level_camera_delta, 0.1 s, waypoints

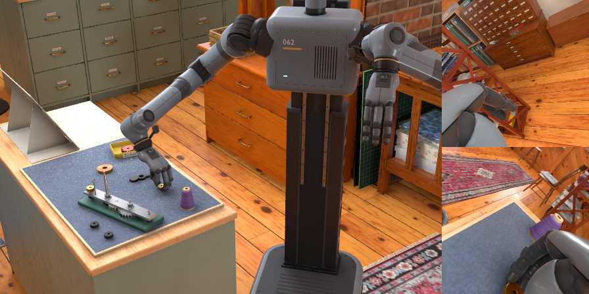R -233 1065 1821, 0 100 0, 70 0 -71, 18, tips 17 28 123, 25 63 124, 6 63 125, -13 40 60. L 352 658 1373, 1 100 0, 28 0 96, 96, tips 17 13 122, 29 -106 123, 6 -107 125, -18 -107 121. Base. Camera 1094, -1 45 89, 100 3 0

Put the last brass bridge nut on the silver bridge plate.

R500484498500500501485t501516495i499492497m500491497r500501497 L500499500500499501500
